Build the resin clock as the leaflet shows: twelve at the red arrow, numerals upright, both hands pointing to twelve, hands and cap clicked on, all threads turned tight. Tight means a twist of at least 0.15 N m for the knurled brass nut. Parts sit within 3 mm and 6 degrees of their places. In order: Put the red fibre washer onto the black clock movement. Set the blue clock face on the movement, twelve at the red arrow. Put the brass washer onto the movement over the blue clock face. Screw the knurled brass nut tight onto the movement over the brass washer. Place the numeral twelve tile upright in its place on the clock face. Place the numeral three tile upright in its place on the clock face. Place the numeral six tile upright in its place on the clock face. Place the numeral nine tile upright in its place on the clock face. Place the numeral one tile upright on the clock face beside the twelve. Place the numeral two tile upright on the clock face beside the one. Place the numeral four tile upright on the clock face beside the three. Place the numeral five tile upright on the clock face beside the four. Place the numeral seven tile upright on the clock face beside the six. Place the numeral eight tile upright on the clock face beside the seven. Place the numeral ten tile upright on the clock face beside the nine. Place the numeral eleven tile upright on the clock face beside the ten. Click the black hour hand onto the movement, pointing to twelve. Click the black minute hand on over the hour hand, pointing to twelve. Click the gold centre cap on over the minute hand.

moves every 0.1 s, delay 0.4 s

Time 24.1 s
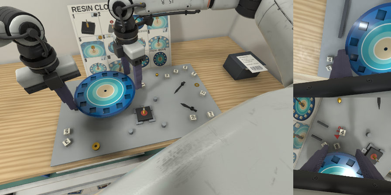C552 R490605351501600501553500415080e563527337 L441605320498600499584503554000e408516257 E468552

R536498480 L548498486
R527500484 L539500490
R516502488 L528501494
R505501492 L517500499
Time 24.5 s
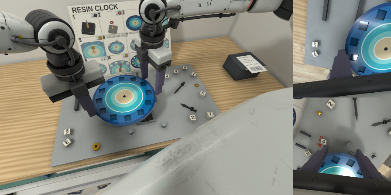C552 R508604343501600501554500416080e581528332 L459604312497600499584503554000e414512259 E468552

R498499496499500501500 L510499502502500497500
hold
hold
R496508496 L507507503
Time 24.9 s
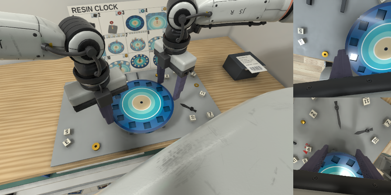C552 R522605338501600501554500416080e595530326 L473605306497600498584503554000e421510262 E468552

R496518497 L508516504
R496520497 L507518504
R495516497e500503501 L506516504
R495513496e499499501 L506513503
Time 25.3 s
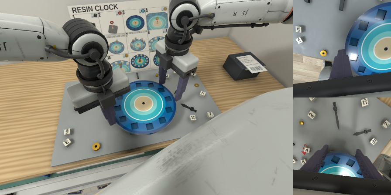C552 R523605337502600502554500416080e596531326 L474605306498600499584503554000e421510263 E468552

R495510497e499500501 L506510503
R495509497 L507508504
R495508497 L507507504
R495506497 L506505504
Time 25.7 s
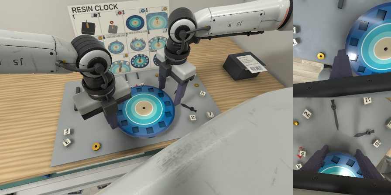C552 R523613337502600501554500416080e595533326 L474613306498600498584503554000e422515265 E468552

R495505497 L506505504
R495503497
hold
hold
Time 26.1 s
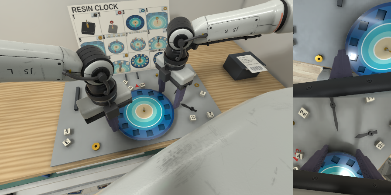C552 R523617337502600501554500416080e595533327 L474618306498600498584503554000e422517266 E468552

R498501499 L503501501
R502500502 L499500499
R505497503499500502500 L496497497
R509493505 L492493496500502499500
